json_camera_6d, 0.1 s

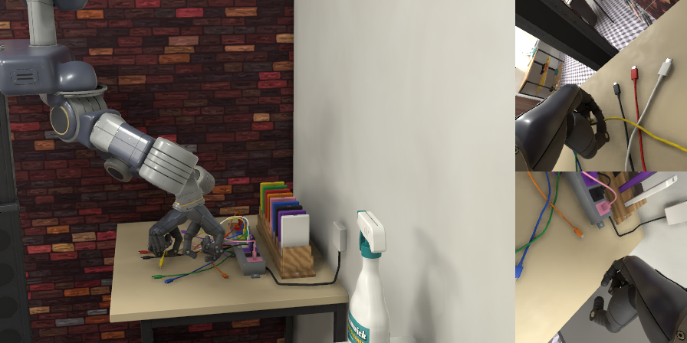R -140 220 1672, -21 97 -16, 88 25 41, 10, tips 18 29 106, 18 65 108, 6 43 74, -10 40 66, -21 39 60. L -255 241 1900, 8 99 7, 93 -10 36, 0, tips 18 -39 106, 20 -49 107, 7 -45 63, -10 -43 56, -22 -42 50. Base. Camera 739, -1 -97 -26
{"right": {"position": [-0.140, 0.220, 1.672], "rotation": [-0.437, 0.056, 0.898, 0.876, 0.254, 0.410], "gripper": 0.010, "thumb": [0.018, 0.029, 0.106], "index": [0.018, 0.065, 0.108], "middle": [0.006, 0.043, 0.074], "ring": [-0.010, 0.040, 0.066], "little": [-0.021, 0.039, 0.060]}, "left": {"position": [-0.255, 0.241, 1.900], "rotation": [-0.364, -0.035, 0.931, 0.928, -0.102, 0.359], "gripper": 0.000, "thumb": [0.018, -0.039, 0.106], "index": [0.020, -0.049, 0.107], "middle": [0.007, -0.045, 0.063], "ring": [-0.010, -0.043, 0.056], "little": [-0.022, -0.042, 0.050]}, "base": [0.000, 0.000, 0.000]}

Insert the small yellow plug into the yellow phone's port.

{"right": {"position": [-0.140, 0.220, 1.672], "rotation": [-0.437, 0.056, 0.898, 0.876, 0.254, 0.410], "gripper": 0.009, "thumb": [0.018, 0.029, 0.106], "index": [0.018, 0.065, 0.107], "middle": [0.007, 0.043, 0.074], "ring": [-0.010, 0.040, 0.065], "little": [-0.020, 0.039, 0.060]}, "left": {"position": [-0.252, 0.248, 1.911], "rotation": [-0.373, -0.178, 0.910, 0.927, -0.100, 0.361], "gripper": 0.000, "thumb": [0.019, -0.046, 0.103], "index": [0.021, -0.042, 0.103], "middle": [0.007, -0.045, 0.063], "ring": [-0.010, -0.043, 0.055], "little": [-0.021, -0.042, 0.051]}, "base": [0.000, 0.000, 0.000]}
